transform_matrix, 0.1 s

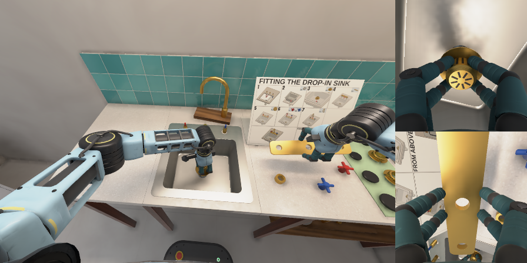R 467 -372 1014, 38 -13 -92, -92 -6 -38, 44, tips 18 -28 130, 19 32 131, -19 32 131, -19 -29 130. L 457 4 819, 0 0 -100, 94 33 0, 17, tips 19 17 130, 19 -17 130, -19 -19 130, -19 19 131. Base. Head 4 49. Camera 133 3 1444, 66 5 -75, 8 -100 0
right matrix: 0.002 -0.925 0.380 0.467 -0.989 -0.057 -0.133 -0.372 0.145 -0.376 -0.915 1.014; gripper: 0.044; thumb: 0.018 -0.028 0.130; index: 0.019 0.032 0.131; middle: -0.019 0.032 0.131; ring: -0.019 -0.029 0.130
left matrix: -0.330 0.944 -0.004 0.457 0.944 0.330 0.004 0.004 0.005 -0.003 -1.000 0.819; gripper: 0.017; thumb: 0.019 0.017 0.130; index: 0.019 -0.017 0.130; middle: -0.019 -0.019 0.130; ring: -0.019 0.019 0.131
base: 0.000 0.000 0.000
head: 0.076 0.849

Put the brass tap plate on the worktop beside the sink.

right matrix: 0.002 -0.925 0.381 0.466 -0.989 -0.057 -0.135 -0.371 0.146 -0.377 -0.915 1.015; gripper: 0.029; thumb: 0.018 -0.012 0.126; index: 0.019 0.005 0.123; middle: -0.019 0.009 0.125; ring: -0.019 -0.007 0.124
left matrix: -0.329 0.944 0.003 0.457 0.944 0.329 0.002 0.005 0.001 0.003 -1.000 0.790; gripper: 0.002; thumb: 0.018 0.003 0.125; index: 0.021 0.006 0.119; middle: -0.017 0.005 0.119; ring: -0.017 -0.006 0.120
